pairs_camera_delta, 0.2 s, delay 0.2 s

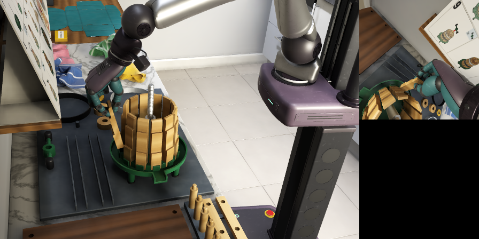R -173 -25 1059, 9 72 69, -93 30 -19, 3, tips 15 36 124, 23 54 125, 5 53 125, -9 40 60, -20 38 55. Base. Camera 791, 7 -84 -54

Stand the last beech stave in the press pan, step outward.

position x=+10 y=+0 z=+11 rotation rx=+0.2 ry=+0.1 rz=-0.2 grip=-3 thumb thumb_x=+3 thumb_y=+26 thumb_z=-11 index index_x=-2 index_y=-13 index_z=-6 middle middle_x=+0 middle_y=-11 middle_z=-6 ring ring_x=+0 ring_y=+0 ring_z=+1 little little_x=+0 little_y=+0 little_z=+0
